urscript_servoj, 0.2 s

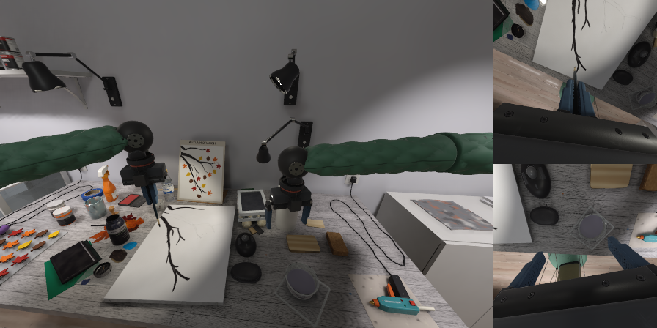R joints 114 58 -108 134 100 -83 73, 549 -218 1041, 0 0 -100, 0 -100 0, 110. L joints 100 52 -87 119 100 -96 68, 658 202 1101, 0 -1 -100, 0 -100 1, 7. Torso joints 642. Base. Head -10 24. Camera 153 -14 1435, 90 -16 -41, -18 -98 0
servoj([1.9886, 1.0186, -1.8934, 2.3444, 1.7432, -1.4480, 1.2788]) # right
rq_move(0) # right
servoj([1.7393, 0.9080, -1.5193, 2.0795, 1.7449, -1.6734, 1.1858]) # left
rq_move(239) # left
set_torso([0.642])
set_base([0.000, 0.000, 0.0000])
set_head([-0.1788, 0.4135])

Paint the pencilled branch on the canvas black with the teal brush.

servoj([1.9890, 1.0193, -1.8929, 2.3457, 1.7433, -1.4476, 1.2794]) # right
servoj([1.7402, 0.9080, -1.5195, 2.0805, 1.7449, -1.6746, 1.1867]) # left
rq_move(255) # left
set_base([0.007, 0.003, -0.0848])
